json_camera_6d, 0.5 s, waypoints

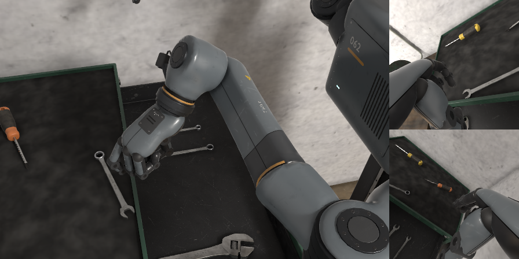R -66 -289 841, 0 71 70, -97 16 -17, 96, tips 17 -13 122, 29 106 124, 6 107 125, -18 107 121. L -91 69 732, 0 72 69, 78 -43 45, 25, tips 18 -17 109, 26 -74 109, 6 -44 74, -13 -40 66. Camera 772, 1 -71 -70
{"right": {"position": [-0.066, -0.289, 0.841], "rotation": [0.230, 0.684, -0.692, -0.973, 0.158, -0.167], "gripper": 0.096, "thumb": [0.017, -0.013, 0.122], "index": [0.029, 0.106, 0.124], "middle": [0.006, 0.107, 0.125], "ring": [-0.018, 0.107, 0.121]}, "left": {"position": [-0.091, 0.069, 0.732], "rotation": [-0.621, -0.546, 0.562, 0.784, -0.429, 0.449], "gripper": 0.025, "thumb": [0.018, -0.017, 0.109], "index": [0.026, -0.074, 0.109], "middle": [0.006, -0.044, 0.074], "ring": [-0.013, -0.040, 0.066]}}

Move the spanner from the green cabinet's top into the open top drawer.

{"right": {"position": [-0.065, -0.290, 0.841], "rotation": [0.229, 0.684, -0.692, -0.973, 0.158, -0.167], "gripper": 0.096, "thumb": [0.017, -0.013, 0.122], "index": [0.029, 0.106, 0.124], "middle": [0.006, 0.107, 0.125], "ring": [-0.018, 0.107, 0.121]}, "left": {"position": [-0.093, 0.069, 0.741], "rotation": [-0.624, -0.545, 0.560, 0.781, -0.431, 0.451], "gripper": 0.027, "thumb": [0.017, -0.016, 0.108], "index": [0.026, -0.076, 0.109], "middle": [0.006, -0.044, 0.075], "ring": [-0.013, -0.040, 0.067]}}
